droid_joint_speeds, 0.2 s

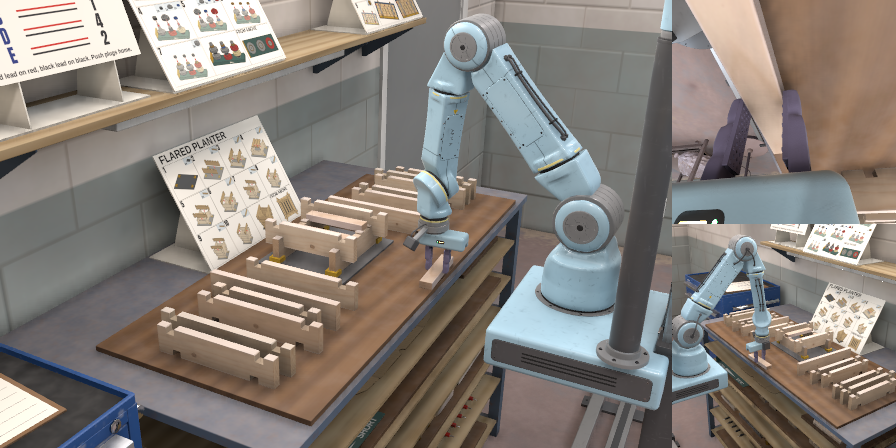R joints 2 34 -5 139 23 8 54, 394 -37 35, 0 0 -100, 100 5 0, 29. Torso joints 579. Base. Camera -176 1446 795, 45 -81 -39, -88 -48 0

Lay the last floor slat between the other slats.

[-0.15, -0.27, -0.18, -0.01, -0.36, 0.34, -0.26, 1.00, 0.000, 0.000, 0.000, 0.00]
